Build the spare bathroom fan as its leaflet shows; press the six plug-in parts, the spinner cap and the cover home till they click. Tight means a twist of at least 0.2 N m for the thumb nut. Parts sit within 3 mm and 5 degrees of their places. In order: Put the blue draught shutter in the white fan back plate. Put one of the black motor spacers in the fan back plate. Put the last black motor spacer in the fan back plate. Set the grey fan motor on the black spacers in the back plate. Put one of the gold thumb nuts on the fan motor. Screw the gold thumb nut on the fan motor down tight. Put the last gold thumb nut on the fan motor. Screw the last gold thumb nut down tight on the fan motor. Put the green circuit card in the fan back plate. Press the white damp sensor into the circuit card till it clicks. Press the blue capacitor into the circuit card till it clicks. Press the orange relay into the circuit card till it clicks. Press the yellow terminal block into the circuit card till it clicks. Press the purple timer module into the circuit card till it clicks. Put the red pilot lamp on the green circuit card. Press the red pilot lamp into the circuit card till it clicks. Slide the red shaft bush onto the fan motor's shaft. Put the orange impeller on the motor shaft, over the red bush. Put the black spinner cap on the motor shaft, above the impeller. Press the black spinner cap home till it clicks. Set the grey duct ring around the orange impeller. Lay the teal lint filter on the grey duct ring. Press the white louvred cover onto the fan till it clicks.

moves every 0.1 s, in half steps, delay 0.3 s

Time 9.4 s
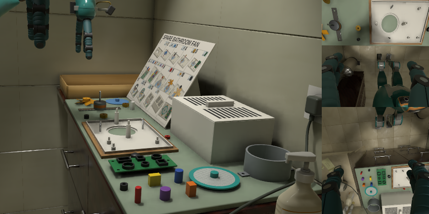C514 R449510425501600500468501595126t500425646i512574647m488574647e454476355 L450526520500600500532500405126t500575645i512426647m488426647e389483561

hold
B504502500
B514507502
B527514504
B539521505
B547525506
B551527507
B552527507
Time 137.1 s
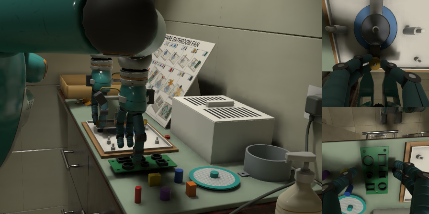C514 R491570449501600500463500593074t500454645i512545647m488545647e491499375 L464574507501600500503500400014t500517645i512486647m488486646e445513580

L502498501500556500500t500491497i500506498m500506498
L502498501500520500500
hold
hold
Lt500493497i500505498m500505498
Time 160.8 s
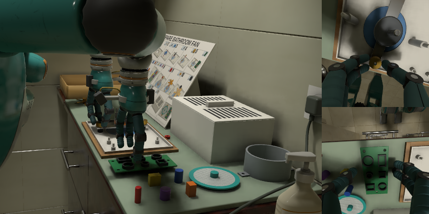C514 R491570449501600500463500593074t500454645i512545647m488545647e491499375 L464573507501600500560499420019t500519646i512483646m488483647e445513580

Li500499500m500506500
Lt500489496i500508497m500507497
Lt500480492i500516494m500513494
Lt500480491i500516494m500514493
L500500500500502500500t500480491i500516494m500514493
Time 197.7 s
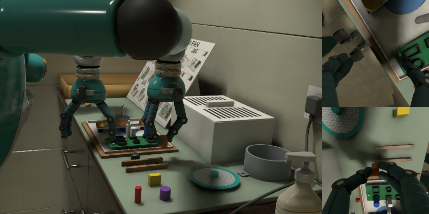C514 R507567468501600499407500464009t500487645i512512647m488513646e502503396 L460575482502600499597498476110t500564645i512437647m488437647e458509557

R488518532
R496514511
hold
hold
hold
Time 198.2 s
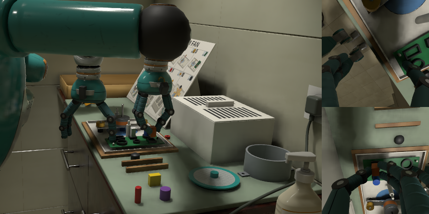C514 R502569484501600499407500464009t500487645i512512647m488513646e505505410 L460575482502600499597498476110t500564645i512437647m488437647e458509557

R502502501500500507500 Lt500496502
R504504500500500512500
R503508499
R500510500 Lt500496501
hold
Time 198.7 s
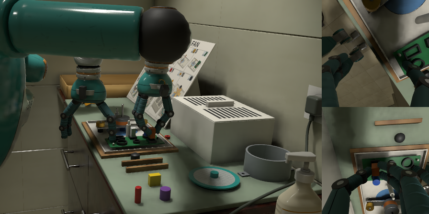C514 R502569484496600500407496464009t500487645i512512647m488513646e505506410 L460575482502600499597498476110t500564646i512437647m488437647e458509557

hold
R500502500499500502500 Lt500497500
hold
R500502500500500500500
R500502500500498500500
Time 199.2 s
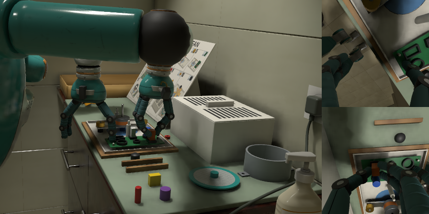C514 R502570484495600499407495464009t500487645i512512646m488513646e505507410 L460575482502600499597498477110t500564646i512437647m488437647e458509557

R500504500500492500500
R499504502500488500500
R500504500500506500500
R500506500500524500500
R500506500500514500500
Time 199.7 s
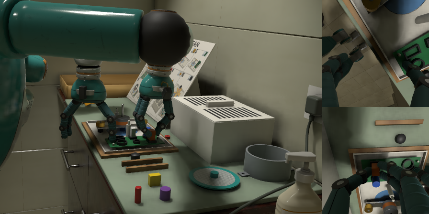C514 R502570484495600499409495460009t500487645i512512646m488513646e505507410 L460575482502600499597498476110t500564646i512437647m488437647e458509557

R500506500500494500500
R500510500500490500500
R500514500
R500516500
R500518500
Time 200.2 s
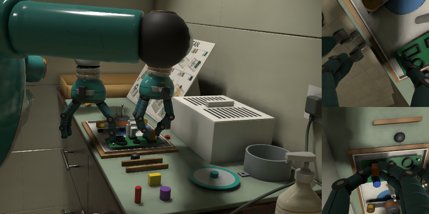C514 R502571484495600499407495464009t500487645i512512646m488513646e505507410 L460575482502600499597498477110t500564645i512437647m488437647e458509557

R500518500
R500520500
hold
R500514500
hold
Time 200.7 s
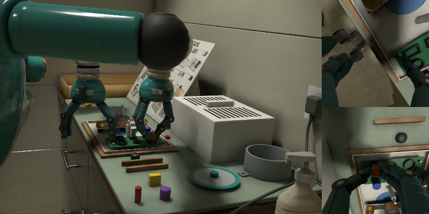C514 R502572484495600499407496464009t500487645i512512646m488513646e505508410 L460575482502600499597498477110t500564645i512437647m488437647e458509557

hold
R500510500t500507497i500493498m500493498 Lt500490500i500508500m500508500
R500504500t500499500i500499500m500499500 Lt500487500i500511500m500512500
Rt500499500i500501500m500501500 Li500511500m500512500
Rt500498500i500503500m500503500 L497502501t500489501i500511500m500512500
Rt500497500i500504500m500504500 L497480501t500491501i500511500m500512500
R500498500t500494500i500506500m500506500 L497454501t500492501i500511500m500512500
R500476500 L500422500t500494500i500511500m500512500
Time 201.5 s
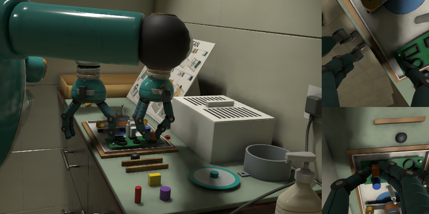C514 R502573484495600499407495464014t500485645i512515646m488515647e505509410 L460575482501600499597498476087t500555645i512451647m488452647e458509557

R500456493500506500500i500504500 L500404500t500493500i500512500m500512500
R503458467500528500500e493466464 L500394500t500492500i500512500m500512500
R504472440498550499500 L500396500t500491500i500512500m500506500
R505490427498562499500t500499501 L501396498t500491500i500506500m500505500
R504506421498566499500 L501396503t500488500i500505500m500504500
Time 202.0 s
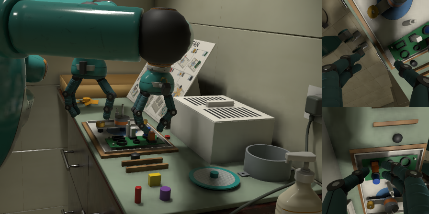C514 R502565480496600500403496477025t500479645i512521647m488521647e504504407 L460552482501600499597499476059t500544646i512467647m488469647e457497558

R505512422498566499500 L495402520t500488500
R504512424499566497500 L491414543t500498499i500504499m500503499
R503510426498566499500 L485446570t500495499i500506499m500506499
R504510424498566499500 L481474593i500501500m500502500
R505512422498566499500 L479492605t500492499i500503499m500504499
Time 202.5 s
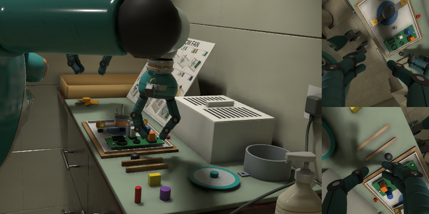C514 R503566461498600501405498531026t500478646i512521647m488521647e497501386 L459528486501600499597499477040t500531646i512474647m488473647e453482561

R504512424498566499500 L478498607t500498500i500497500m500497500
R503510426497564501500e457476447 L479500605e417492593
R505510431497560501500 L480500604m500497501e406486587
R504508445498548499500 L477498604t500501501
R501506462497532501500 L477500604
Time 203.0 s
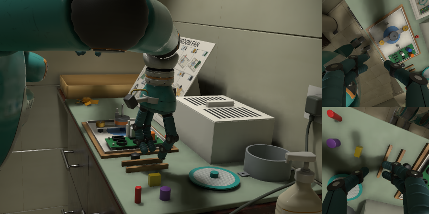C514 R505569441500600501440499580026t500478646i512521647m488521647e486496369 L454525513501600499597499477034t500527645i512475646m488475646e437482585

R502502480498516499500 L479498605
L479500605
L478500607
L479498605
L478498603e390494519
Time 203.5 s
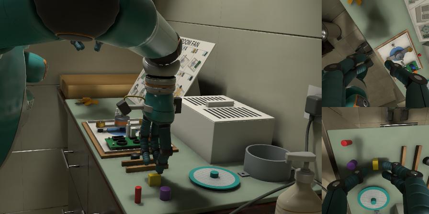C514 R505570432501600500463500593026t500478646i512521647m488521647e480494363 L447524544501600499597499476037t500528646i512474646m488474647e409485603

L477500604e394488508
L479500605
L479502605
L479506601502500501500
L478516594
